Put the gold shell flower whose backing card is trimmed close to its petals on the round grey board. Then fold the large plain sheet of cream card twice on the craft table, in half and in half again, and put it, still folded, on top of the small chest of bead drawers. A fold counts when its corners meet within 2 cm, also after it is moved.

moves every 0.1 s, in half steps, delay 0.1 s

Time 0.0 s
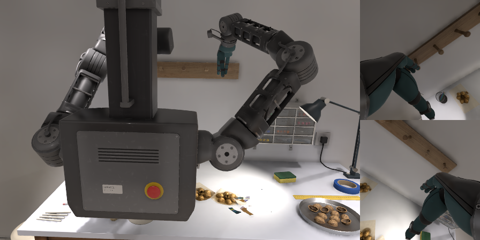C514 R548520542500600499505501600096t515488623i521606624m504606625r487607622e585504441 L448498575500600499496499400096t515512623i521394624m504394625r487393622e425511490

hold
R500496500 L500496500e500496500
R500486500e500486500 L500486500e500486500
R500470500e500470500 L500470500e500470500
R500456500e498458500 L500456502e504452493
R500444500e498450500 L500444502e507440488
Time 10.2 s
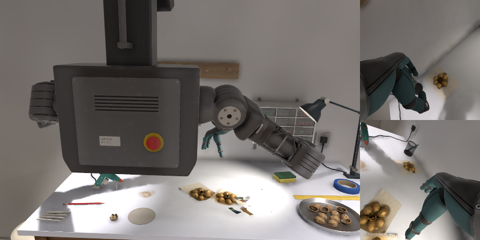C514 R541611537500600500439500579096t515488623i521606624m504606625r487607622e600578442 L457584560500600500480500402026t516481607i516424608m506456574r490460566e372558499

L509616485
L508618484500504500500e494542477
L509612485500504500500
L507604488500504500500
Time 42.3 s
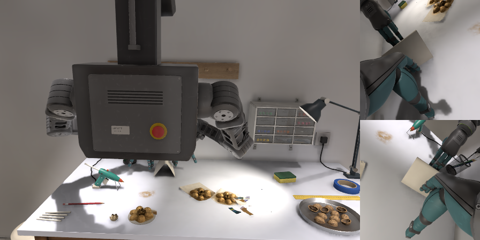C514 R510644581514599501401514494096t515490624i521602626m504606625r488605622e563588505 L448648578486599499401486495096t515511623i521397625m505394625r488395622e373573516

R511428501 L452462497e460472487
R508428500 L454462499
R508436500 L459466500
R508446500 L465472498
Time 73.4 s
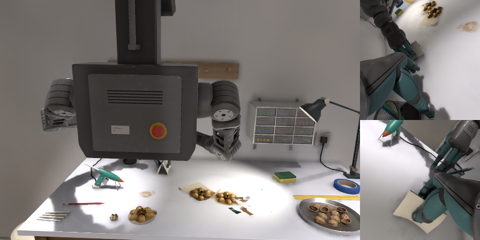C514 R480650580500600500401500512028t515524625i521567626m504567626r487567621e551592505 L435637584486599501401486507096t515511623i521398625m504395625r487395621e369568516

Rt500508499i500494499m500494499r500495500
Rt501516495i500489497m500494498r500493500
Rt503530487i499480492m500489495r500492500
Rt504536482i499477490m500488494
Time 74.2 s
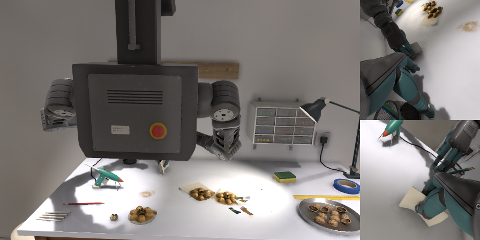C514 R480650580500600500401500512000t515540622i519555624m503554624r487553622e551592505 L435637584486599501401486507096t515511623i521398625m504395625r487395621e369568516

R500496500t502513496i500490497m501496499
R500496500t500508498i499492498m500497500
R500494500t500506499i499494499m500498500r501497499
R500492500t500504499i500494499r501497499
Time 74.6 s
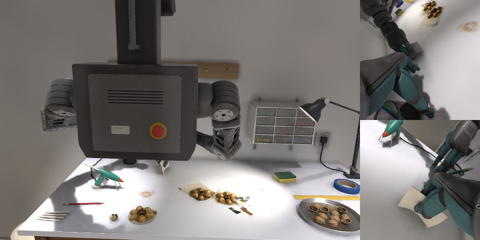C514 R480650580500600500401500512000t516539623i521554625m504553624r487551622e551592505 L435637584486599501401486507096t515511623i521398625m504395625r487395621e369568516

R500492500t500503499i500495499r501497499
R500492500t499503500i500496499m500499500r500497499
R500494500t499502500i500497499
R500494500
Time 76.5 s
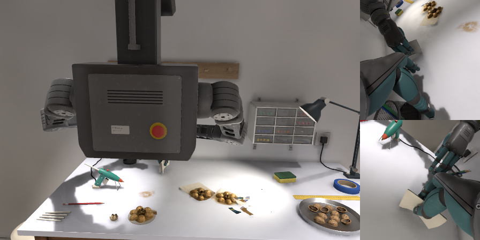C514 R480647580500600500401500512003t516535625i521553626m504551625r487549622e560579513 L435637584486599501401486507096t515511623i521398625m504395625r487395621e369568516

Ri500498499e508454525
Re507458521
R502496500503506503500
R501494498505514505500
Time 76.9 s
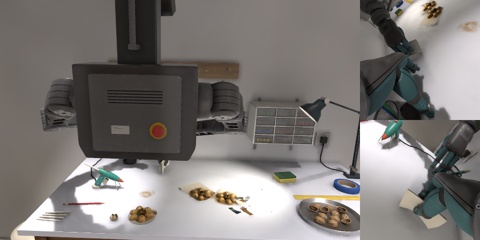C514 R480647580500600501401500512003t516535625i521554626m504551625r487549622e562570518 L435637584486599501401486507096t515511623i521398625m504395625r487395621e369568516

R501490496510520508500
R501486496513524511500
R501484496515528513500
R501486494516532515500
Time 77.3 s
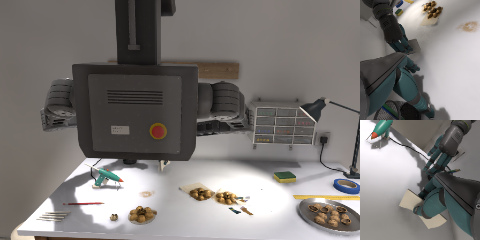C514 R480645580494599508404492526003t516535625i521554626m504551625r487549622e568568516 L435637584486599501401486507096t515511623i521398625m504395625r487395621e369568516

R499486494516532515500
R498486492516530515500
R496486493516530515500
R496488493516532517500
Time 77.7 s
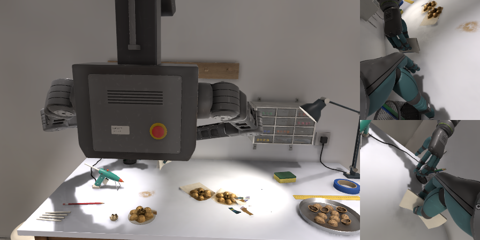C514 R479642579488597521413480544003t516535625i521554626m504551625r487549622e576569512 L435637584486599501401486507096t515511623i521398625m504395625r487395621e369568516

R498490492518532514500
R501490494518532514500
R501490496518532514500
R499494496518532514500
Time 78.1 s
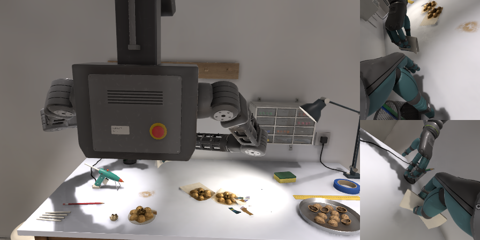C514 R478639578484592535427465559003t516535625i521554626m504551625r487549622e578584498 L435637584486599501401486507096t515511623i521398625m504395625r487395621e369568516

R499496494518532514500
R496496493518532514500
R498498490517532512500
R496498491517532512500
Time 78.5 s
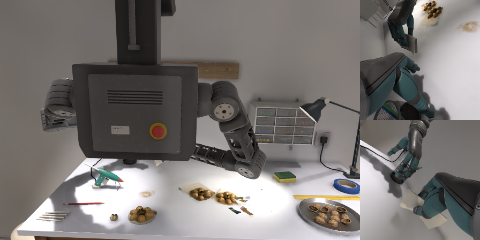C514 R478638577484586549446451568003t516535625i521554626m504551625r487549622e571600482 L435637584486599501401486507096t515511623i521398625m504395625r487395621e369568516

R497502488518534514500e420558409
R497506488518534514500e411550407
R497512488517532512500e409538415
R497514488517532512500e415526430
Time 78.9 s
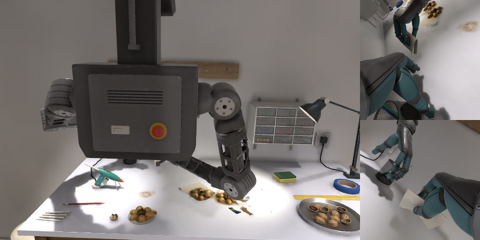C514 R478638575489579561467439572003t516535625i521554626m504551625r487549622e556611465 L435637584486599501401486507096t515511623i521398625m504395625r487395621e369568516

R495516489517532512500e428516450
R496518491517532512500e446508472
R496516493517532512500e462504495
R495516497517530512500e477500516
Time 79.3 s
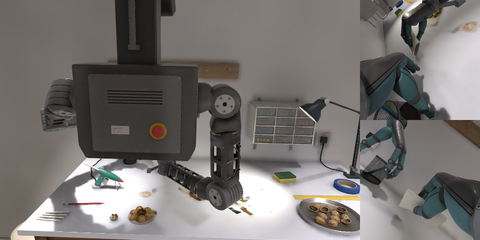C514 R477642574497571571489429570003t516535625i521554626m504551625r487549622e542615454 L435637584486599501401486507096t515511623i521398625m504395625r487395621e369568516

R497530503515522511500e490498535
R499546513510514506500e492496541
R502552518
R500542518
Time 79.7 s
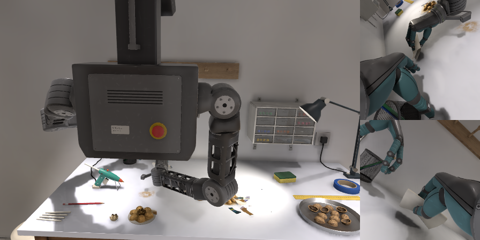C514 R477648575503564577502423564003t516535625i521554626m504551625r487549622e539615459 L435637584486599501401486507096t515511623i521398625m504395625r487395621e369568516

R499524513
R499510506
R500502500
hold
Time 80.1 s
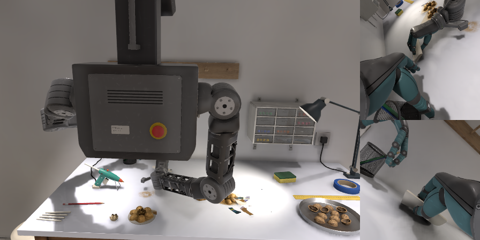C514 R477653577503564577502423564003t516535625i521553626m504551625r487548622e537614463 L435637584486599501401486507096t515511623i521398625m504395625r487395621e369568516

hold
hold
R500488510t499503500i500498500m500500501r500499500
R501476520t499495501i500507502m500509502r499509502
R500468527t499481501i500522502m500526502r499522502
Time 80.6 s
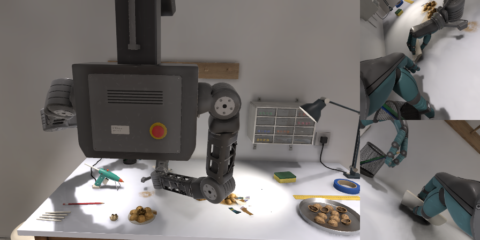C514 R477651578503564577502423564004t516534625i521554626m504552625r487549622e537614463 L435637584486599501401486507096t515511623i521398625m504395625r487395621e369568516

R501472520t499472499i500532500m500535500r500536500
R499482494t499475498i499526498r501532498
R498488466i500520496m500516498r502520497
R498490441496500501500t500494499i500508498r501509498
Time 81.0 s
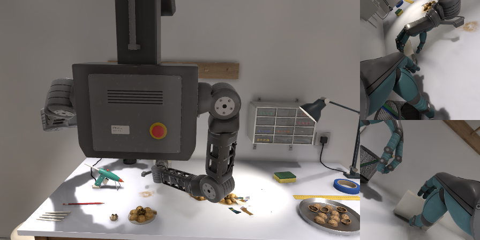C514 R477646580503564576502423564063t515507625i521585626m504586626r487585623e537614464 L435637584486599501401486507096t515511623i521398625m504395625r487395621e369568516

R499484436492500500500t500499500i500503500
R500482449480500501500i500499501r500501500e510504456
R500480467469500501500e511502479
R499474480464500503500i500499500e513500501
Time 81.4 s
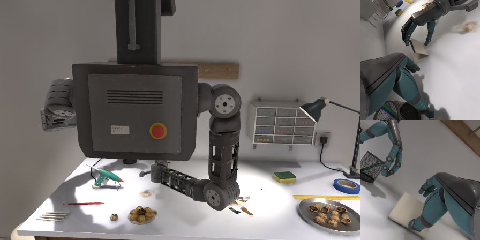C514 R477644568503571570503430571071t515504624i521590626m504590625r487590621e539615454 L435637584486599501401486507096t515511623i521398625m504395625r487395621e369568516

R497474480461500501500e514498515
R497474478459500502500e515496527
R498476476459500502500e515496535
R499478478463500501500e516494541
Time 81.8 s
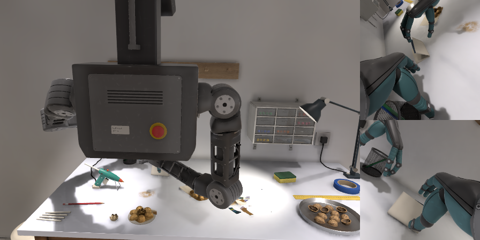C514 R477639563502587549504451587070t515504624i521589626m504590625r487590621e542615456 L435637584486599501401486507096t515511623i521398625m504395625r487395621e369568516

R500480482467500500500e515492544
R499484486473500500500e510492539
R498488490480500501500e505494530
R499494494488500501500e502498518
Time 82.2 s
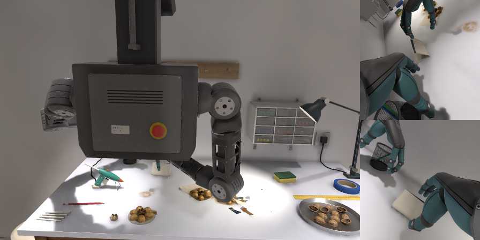C514 R477636559501596529504471596070t515504624i521589626m504590625r487590621e545613464 L435637584486599501401486507096t515511623i521398625m504395625r487395621e369568516

hold
hold
R500500500
hold
R497502497498500500500t500488500i500512500m500512500r500512500 L509502502
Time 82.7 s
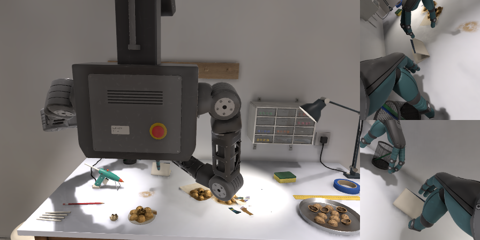C514 R476635558501597526504474597070t515504624i521589626m504590625r487590621e545613466 L435637584486599501401486507096t515511623i521398625m504395625r487395621e369568516

R492504494492502500500t500485499m500515500e495498512 L528504505502502500500
R485506489484506502500e492496525 L550508510504506499500
R481506488480508503500i500505499r500506500e482494529 L568510516506508499500
R476508485476508504500e468498520 L581512519506508499500
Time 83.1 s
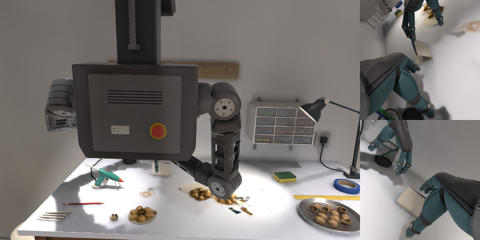C514 R474636556501598519507481598096t515490624i521601625m504604625r487602621e544613468 L442638585486599503401486509096t515511623i521398625m504395625r487395621e372569518

R475510481474510502500e456500513 L591514519508510500500
R472512480472510503500 L593518518508510500500
R475512483472510503500 L593522516508510498500
R481518488476508502500 L573532511506508499500
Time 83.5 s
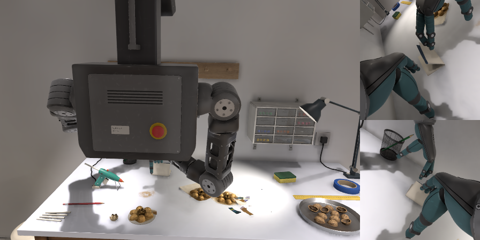C514 R469639552500600501513499599096t515489623i521604625m504604625r487605622e537613471 L459641589487599508402486514096t515511623i521398625m504395625r487395621e386571523

R486530493484506502500 L543548498
R491536498 L512552491
R496536501 L499546488
R501526504500500500500 L498528492502500500500
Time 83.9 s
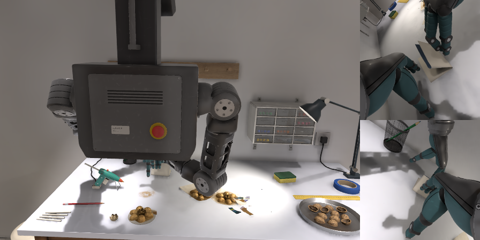C514 R467644551498600491517509598096t515489623i521604625m504604625r487605622e531612472 L467650589488599510402486517096t515511623i521398625m504395625r487395621e397575524

L500514498
hold
hold
hold
hold
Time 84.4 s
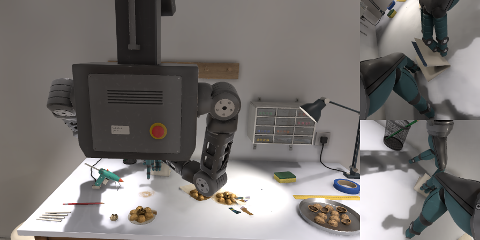C514 R467647551498600491517509598096t515489623i521604625m504604625r487605622e531612471 L467653588488599511402486517096t515511623i521398625m504395625r487395621e397576523

R500506510 Lm499501500
R502512518
R504516524 Lm500501501
R503518522
R503522520
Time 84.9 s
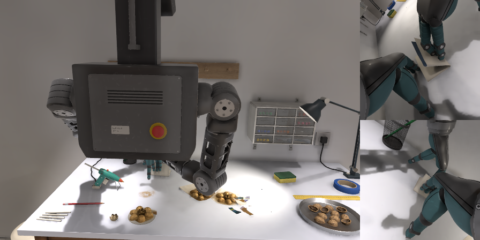C514 R467649554499600491517509598096t515489623i521604625m504604625r487605622e531612473 L467653588488599511402486517096t515511623i521398625m504396625r487395621e397576523

R503524514
R502524508
R500524502
R500526500
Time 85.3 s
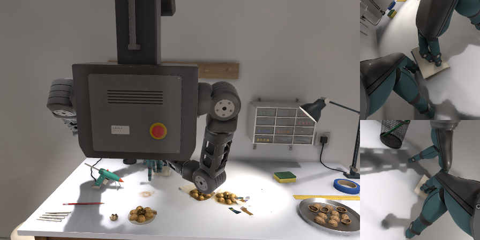C514 R468652557499600492517508598096t515489623i521604625m504604625r487605622e531612474 L467652589488599511402486517096t515511623i521398625m504396626r487395621e397576523

R501526498 Li501497499m500500499
R501526496
R502530493m501502501
R502530493
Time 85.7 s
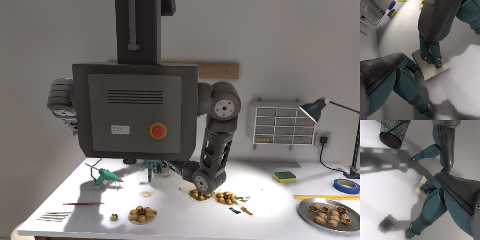C514 R468654558499600494517506598096t515489623i521604625m503603625r487605622e531612474 L467653589488599511402486517096t515511623i520397625m504396625r487395621e397576523

R504532491i501500500m502503501 Li502497499m499500500
hold
R504530491r501501499 Lm499500501
Rm502504502
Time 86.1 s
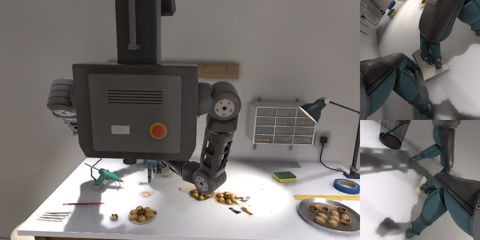C514 R467655558499600497517504598096t515489623i521604625m503603624r487604622e531612473 L467653589488599511402486517096t515511623i520396625m504396625r487395621e397576523

Lm500500501
Li503498499
Rm502505501
hold
R505528488484498502500m502506501r499500501e505496511
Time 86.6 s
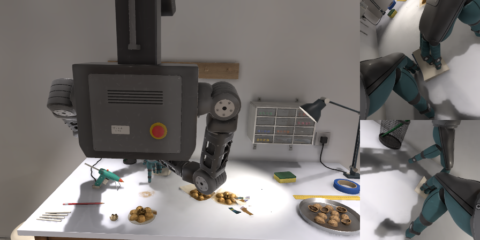C514 R467655559499600497517503598096t515489623i521604625m504602625r488605621e531612473 L467652589488599511402486517096t515511623i521397625m504396626r487395621e397576523

R509526487478498503500e511494518
R511518487476498502500m502506501e514494521 Lm501499499
R511510487m502506501e512494522 Li502496499
R509500487i500497501e511494518
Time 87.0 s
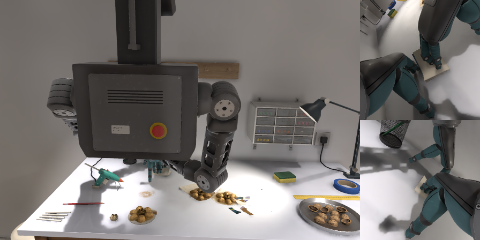C514 R468654558498600493516507598096t515489623i522606624m505604625r488606622e533611476 L467652589488599511402486516096t515511623i521397625m504396626r487395621e397576523

R508486490i499496501 Li502497499
R517480492i499495501r500499500
R533480492i499497501m498502500e529500501 Li502500500
R550490492i500501500e554496503
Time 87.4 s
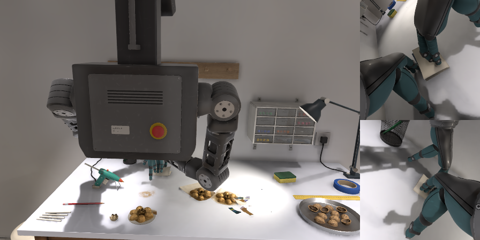C514 R470650556499599487516513598096t515489623i521602625m506607626r487605622e536611478 L467653588488599511402486517096t515511623i522394624m504395625r487395621e397576523

R555502491m498500499e560496500 Li501500500
R544516493m498500499e546496493
R523528494i500501500m498499499 Li499499499
R505532497m499498499 Li498500500
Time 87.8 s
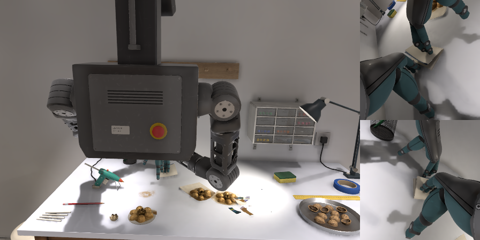C514 R479651555498599487516513598096t515489623i521604625m505608626r488605622e545610478 L467653589488599511402486517096t515511623i523396625m505395625r487395621e397576523

R500530498m499498500
R500530498m499497500
R501534494
R502540491m500499501
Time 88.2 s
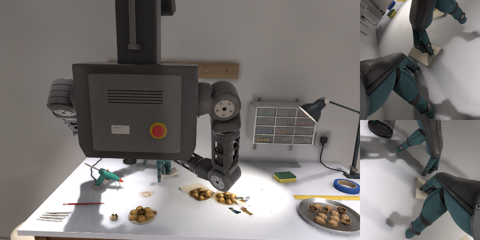C514 R480654556498599489516511598096t515489623i520602625m503605624r488604622e545610476 L467652589488599511402486517096t515511623i521396625m505395625r487395621e397576523

R502544491i501503499m501499502r500502499
R503546489i502504498
Rm501499503
R504538484i502505498m502499503r500502500
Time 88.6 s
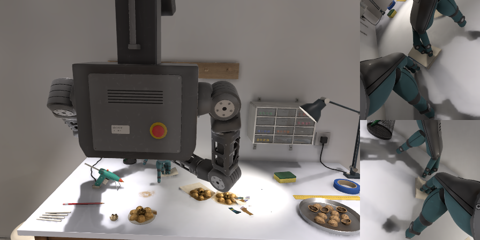C514 R479654557499600493517507598096t515489623i520601626m503605624r488604621e545610476 L467653589488599511402486517096t515511623i521396625m505395625r487395621e397576523

R504530484m502499503
R504520484i503506498m502499503r499502500 Lm499501501
R503508487
R501498489i502505498
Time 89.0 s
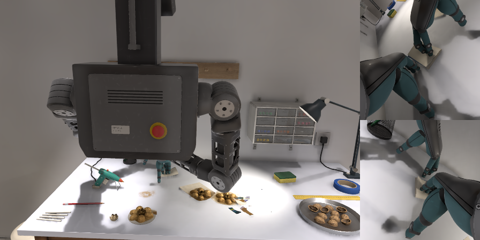C514 R480654556499600493517507598096t515489623i521603625m504606625r488606621e546611476 L467653589488599511402486517096t515511623i521396625m504395625r487395621e397576523

R500486492m500496502
R495474495m500494502r500499500
R484466502i500503499
R475468508m500496500 Lm501500500
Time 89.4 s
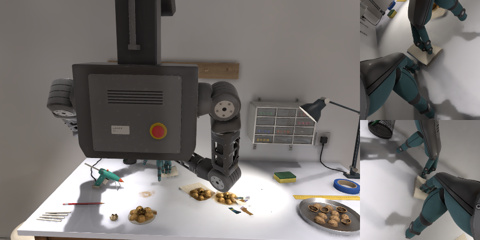C514 R480651555499599488516512598096t515489623i522604625m505605627r487606621e545610477 L467652589488599511402486517096t515511623i521396625m503396626r487395621e397576523

R472476511
R477488508i499500500m499501498
R488494503i499497501m499503498
Lm500500499
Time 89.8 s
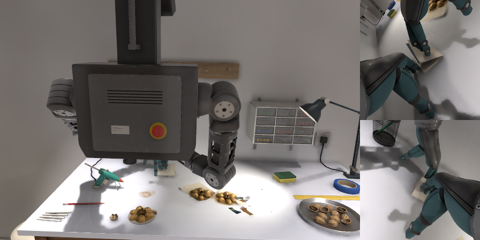C514 R475646556498599486516514598096t515489623i522607624m505601627r487605621e541609480 L467652589488599511402486517096t515511623i521396625m504396626r487395621e397576523

R500500500
hold
hold
R504500501502498500500t500509501i500493501m500493500r500493500 L486494503m500500501
R507498502504496501500t500515501i500486501m500487500r500487500 L471488507
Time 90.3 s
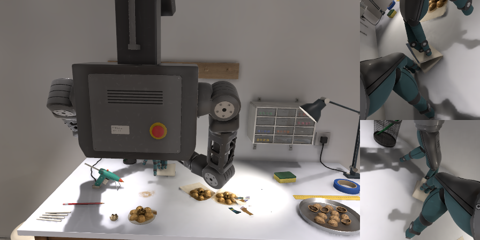C514 R474646557498599486516514598096t515489623i521604625m504604625r487605621e540609480 L467653588488599511402486517096t515511623i521396625m504396625r487395621e397576523

R511498503506494501500t500514500i500487500m500487500r500487500 L452482508500498500500e461486499
R512496505506492501500t500511500i500490499m500488500r500487500e527498502 L445480503498498500500
R516496504508490498500t500512500i500490500m500488500r500487500 L437480497496494501500
R518494506510488500500t500507500i500494500m500489500r500489500 L440482492494490499500
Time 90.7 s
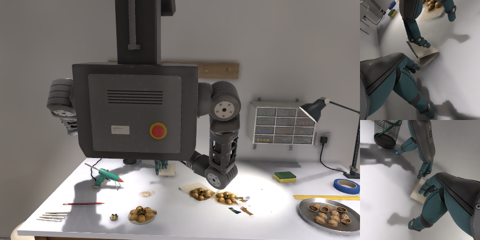C514 R476645557499599489512511599070t515505624i521589625m504590625r487591621e543609480 L459649589488599511402486516096t515511623i521396625m504396626r487395621e390574523

R516496506510488500500t500505500i500494500m500495500r500495500 L439484486492488500500
R514498507508490500500t500499500i500499500m500501500r500497500 L438484484492490502500
R510500516508494500500t500509500i500494500m500498500 L439482486492490502500
R508504523510496500500t500502500i500497500m500498500 L441484488494490501500
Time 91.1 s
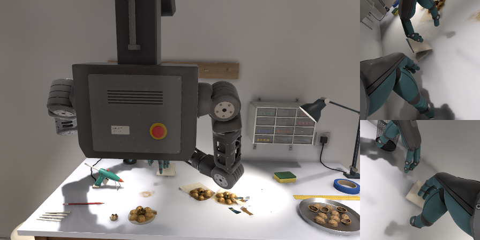C514 R480644559500600496505504600055t515512624i521582625m504581625r487581621e549609479 L447646587487599505401486510096t515511623i521396625m504396626r487395621e380573520

R506506523510498500500t501511499i500494500m500496500 L450488490494492499500
R502504518508500500500t500498500i500501500m500499500 L463490491496494499500
R500502510i500501500 L480494495498496500500
Rm500501500
